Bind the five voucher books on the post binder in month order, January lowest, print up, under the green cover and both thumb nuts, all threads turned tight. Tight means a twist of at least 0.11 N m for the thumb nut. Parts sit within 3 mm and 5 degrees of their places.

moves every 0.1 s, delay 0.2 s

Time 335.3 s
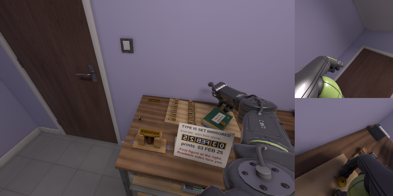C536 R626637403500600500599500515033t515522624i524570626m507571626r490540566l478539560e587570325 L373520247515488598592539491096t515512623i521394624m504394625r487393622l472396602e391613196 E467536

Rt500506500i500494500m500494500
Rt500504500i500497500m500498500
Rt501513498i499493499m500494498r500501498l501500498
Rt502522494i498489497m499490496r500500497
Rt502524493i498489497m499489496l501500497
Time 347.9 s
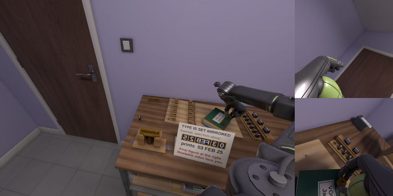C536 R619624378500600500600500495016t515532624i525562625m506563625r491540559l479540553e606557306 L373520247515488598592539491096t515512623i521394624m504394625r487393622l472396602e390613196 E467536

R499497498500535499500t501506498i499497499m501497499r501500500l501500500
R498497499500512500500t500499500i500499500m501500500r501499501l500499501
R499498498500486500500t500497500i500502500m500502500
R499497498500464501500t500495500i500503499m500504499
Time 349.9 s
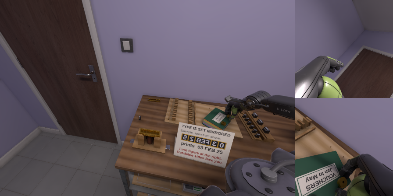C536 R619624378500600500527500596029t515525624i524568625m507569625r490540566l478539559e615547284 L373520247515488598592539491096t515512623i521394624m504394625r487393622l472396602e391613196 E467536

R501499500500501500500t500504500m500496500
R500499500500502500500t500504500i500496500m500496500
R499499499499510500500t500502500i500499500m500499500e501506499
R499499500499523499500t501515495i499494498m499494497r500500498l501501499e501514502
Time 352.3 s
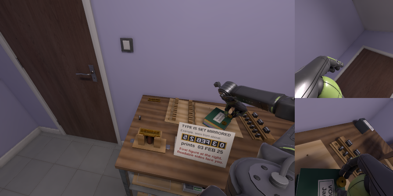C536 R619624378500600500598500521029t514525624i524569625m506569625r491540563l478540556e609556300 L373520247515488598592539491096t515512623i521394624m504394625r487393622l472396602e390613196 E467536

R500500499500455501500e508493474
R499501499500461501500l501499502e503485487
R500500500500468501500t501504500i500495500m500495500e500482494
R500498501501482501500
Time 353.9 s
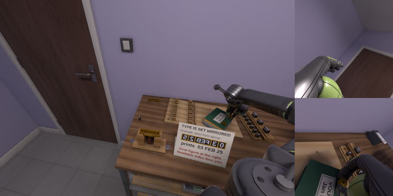C536 R619624378500600500593500538014t515533623i524560625m506564625r491540563l479539557e610556298 L373520247515488598592539491096t515512623i521394624m504394625r487393622l472396602e390613196 E467536

R498497499500552500500t502516494m499489495l500500498e469506540
R497497499500546500500t501511496i499494498m499492497r500500498
R497497500501527500500t500504499i499498500m500497499r500500501l500500501
R498498499500504500500t500499500i499501500m501501500
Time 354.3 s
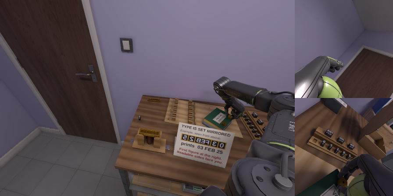C536 R620624377500600500587500450015t515533623i524560625m507564626r490540559l479540554e598560316 L373520247515488598592539491096t515512623i521394624m504394625r487393622l472396602e390613196 E467536

R500497498500479500500t500497500i500503500m500503500
R500498498500460501500t500496500i500505500m500505500r500500501
R500498498500451501500
R500499499500448501500m500502500
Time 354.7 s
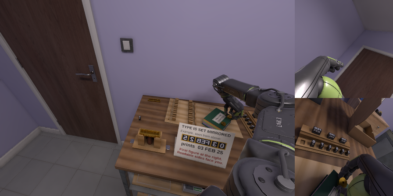C536 R619624378501600500581499442019t515530624i524562625m506566626r490540560l479540554e596560318 L373520247515488598592539491096t515512623i521394624m504394625r487393622l472396602e391613196 E467536

R500499499500447501500e527494457
R499499499500447501500
R499499499500446500500e520496458
R500499499500447500500
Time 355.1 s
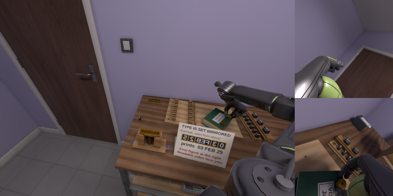C536 R619624378500600500599500515026t516527624i524566625m506570626r490540560l479540554e609557302 L373520247515488598592539491096t515512623i521394624m504394625r487393622l472396602e391613196 E467536

R500500499500452501500
R500501499500459501500e505489481
R500500499500465501500e501482492
R500499500500477501500
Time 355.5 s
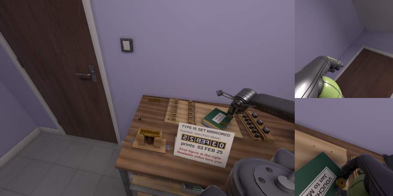C536 R619624378500600499559500581027t516526624i524566625m506569626r490540560l479540554e615555286 L373520247515488598592539491096t515512623i521394624m504394625r487393622l472396602e391613197 E467536

Rt500499500i500501500r500500502l500500502
Rm500499500l500499503
R500499500i500501500r500500502l501499502
Rt500502501i500496500m500495500r500501504l501500504
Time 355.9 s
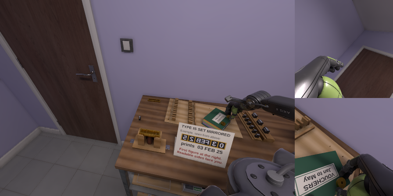C536 R619624378500600500528500596026t515527624i524567625m506569626r490540561l479540555e615550284 L373520247515488598592539491096t515512623i521394624m504394625r487393622l472396602e391613196 E467536

R499499499t500503501i500495500m500494500
R498499498i500495500m500494500l500500502
R498499498500501500500i500497500
R498499499500503500500t501509498i499495499m500496498l500500499
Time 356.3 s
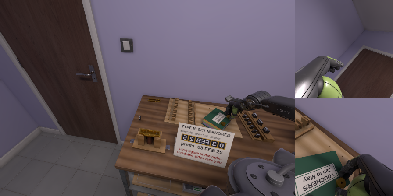C536 R619624378500600500528500596025t515526624i524566626m506567626r490540564l479539558e615550284 L373520247515488598592539491096t515512623i521394624m504394625r487393622l472396602e391613196 E467536

R498499499500514500500t502517494i498491497m500492496r500500497l500500497
R499499499500528499500t502517494l501500497e498503508
R499498500500537499500t502518494i499489496m500491496
R499498500501545499500t502518494i499488496m499490496r500500497l501501497
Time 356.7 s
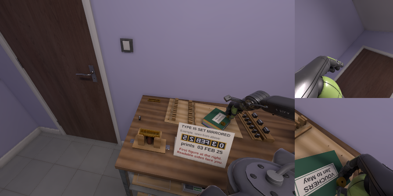C536 R619625377500600500537501593017t515531624i524563626m506562625r490541565l479539559e615550284 L373520247515488598592539491096t515512623i521394624m504394625r487393622l472396602e391613196 E467536

R499498501501551499500t502520494i498487496m499489496
R500497501500553499500t502520493r500500497
R500497500500554499500i497489496m500491496r499500497l500500498
R500497500500554499500t503519494i498491497m500493497l500500498
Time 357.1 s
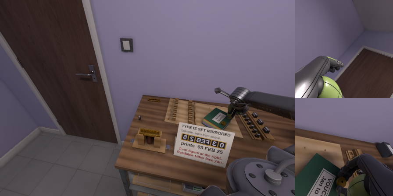C536 R619624377500600500586500551016t515531624i525562625m506561625r491541561l479540555e612552294 L373520247515488598592539491096t515512623i521394624m504394625r487393622l472396602e390613196 E467536

R499497500500553500500t503516495i499492497m500494497r500501497l500500498
R499498499501553500500t503515496i499493498r500501498l500501498e471513539
R499497499501549499500t502511497i499494498m500495498
R499497499500530499500t501504499i499498499m500498499r500500501l500500501
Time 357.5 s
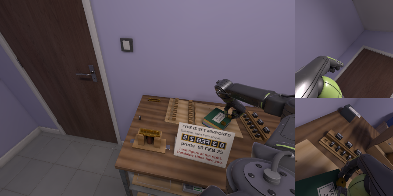C536 R619624377500600500596500473016t514530624i524562625m506561625r490541558l479540553e603559310 L373520247515488598592539491096t515512623i521394624m504394625r487393622l472396602e390613196 E467536

R499498499500507500500t500499500i500501500m500501500r500499501
R499497498500481501500t500497500i500502500m500503500
R500497498500460501500t500495500i500504500m500504500
R500498499500450500500t500495500i499505500m500506500r500500503l501499502
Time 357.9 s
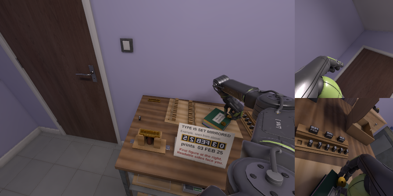C536 R619625377500600500574500433018t515530624i524563626m506562626r490541558l478540553e594562320 L373521247515488598592539491096t515512623i521394624m504394625r487393622l472396602e391614196 E467536

R500499499500447500500t500498500i499504500r500500504l501498503e528489461 Le499500500
R499500499500447501500m500502500r500499504l500499505
R498500499500447501500r500500502
R499499498500447500500r500500502l500500503
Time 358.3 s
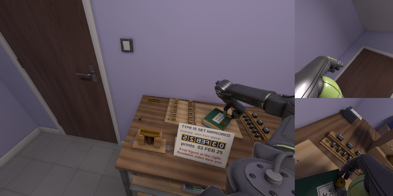C536 R619624378501600500600499496029t514525624i524568626m506568626r490540560l479539555e606557306 L373521247515488598592539491096t515512623i521394624m504394625r487393622l472396602e391614196 E467536

R499499499500448501500r500500502e514492463
R500499499500453501500
R500499499500460501500r500500502e504488484
R500499499500465501500t500503500i500496500m500496500l500501501e500481493
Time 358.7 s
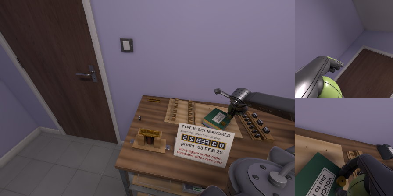C536 R619625377500600499572500570028t514525624i523569626m506568626r490540564l479539559e614553289 L373520247515488598592539491096t515512623i521394624m504394625r487393622l472396602e391613197 E467536

R500498501501478501500t500504500i500495500m500494500
R500498501501492500500t500504500i500494500m500499500
R499499500500500500500t500504500i500500499m500501499
R499499499500503500500t500501500i500499499m500499499
